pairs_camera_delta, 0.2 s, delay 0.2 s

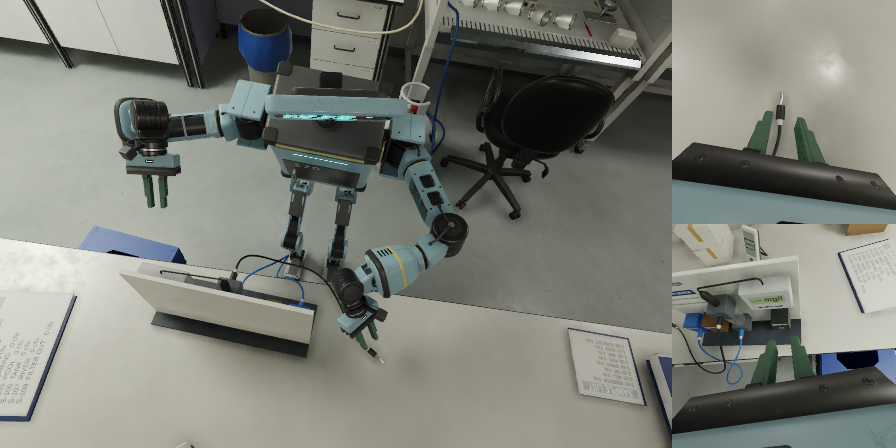R -446 -53 924, -6 95 31, -100 -4 -7, 20. L 93 328 1045, 31 82 48, -74 52 -41, 32. Base. Camera 1123, 10 -51 -85

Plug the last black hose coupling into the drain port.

R: position x=+0 y=+0 z=+0 | L: position x=+5 y=+26 z=+25 rotation rx=+0.7 ry=-3.9 rz=-6.4 | base forward=+0 left=+0 turn_left=+0.0
